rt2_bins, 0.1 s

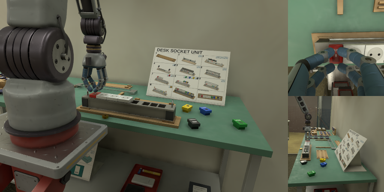R 625 57 103, 0 0 -100, 1 -100 0, 4, tips 18 -10 146, 18 10 147, -18 10 146, -18 -10 147. Base. Camera -65 -368 322, 91 27 -30, 30 -95 4

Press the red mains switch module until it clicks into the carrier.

0 128 128 126 128 128 128 246 128 128 128 128 128 128 128 128 128 128 128 128 128 128 128
